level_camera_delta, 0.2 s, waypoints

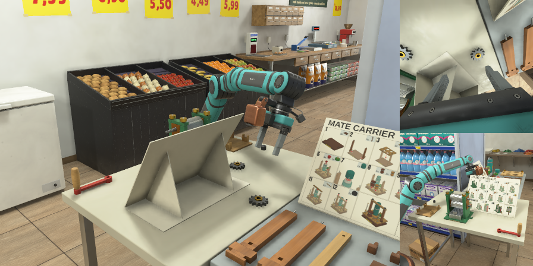R 229 419 1103, -32 92 -21, 45 -5 -89, 86. Base. Camera 1401, 0 31 95, 100 0 0

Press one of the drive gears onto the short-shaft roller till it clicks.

R481559452499485507500 B500500500
